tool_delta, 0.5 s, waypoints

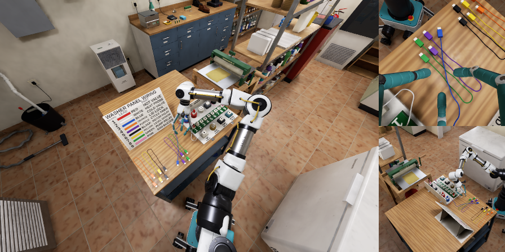R -56 749 452, -14 90 -42, -84 12 54, 44, tips 0 -28 200, 25 15 199, -25 14 199. Base. Head -71 56. Camera 901, 0 83 56, 100 0 0

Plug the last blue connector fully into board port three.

R572467552533509585500t500500500i500500500m500500500 B500500500
